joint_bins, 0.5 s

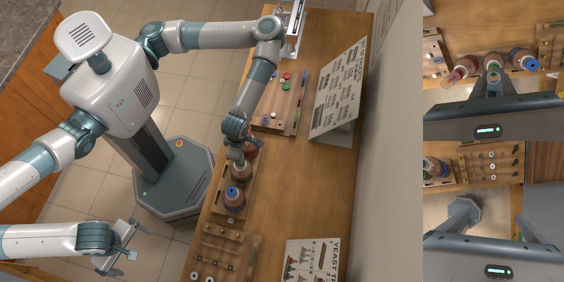R joints -10 123 12 124 118 -73 36, 427 -431 383, 0 0 -100, 0 -100 0, 128. L joints 99 23 -103 112 -85 78 -77, 523 49 229, 0 0 -100, 26 -97 -1, 34. Torso joints 743. Base. Camera 819 -334 1345, -34 31 -89, 84 52 -14

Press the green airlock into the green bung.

126 129 129 127 129 128 127 255 126 127 125 126 126 125 127 0 127 128 128 128
